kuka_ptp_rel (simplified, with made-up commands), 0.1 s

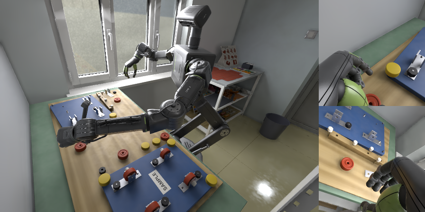R joints 56 58 -46 136 61 -87 47, 398 -179 174, -1 1 -100, 94 34 0, 27, tips 15 26 125, 21 67 125, 4 68 125, -12 68 122, -28 70 109. L joints 65 53 -65 54 118 -49 -4, 630 358 89, 1 -63 -77, -100 -4 1, 40, tips 15 -9 124, 15 -85 125, 6 -44 75, -10 -40 66, -21 -39 60. Torso joints 341. Base. Camera 364 882 565, -16 -84 -52, -99 14 8

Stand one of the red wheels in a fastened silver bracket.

R: GRIP(26.5)
L: PTP_REL {A1 -0.31, A2 -0.94, A3 0.84, A4 -3.13, A5 0.97, A6 -1.72, A7 -2.72}
L: GRIP(40.4)
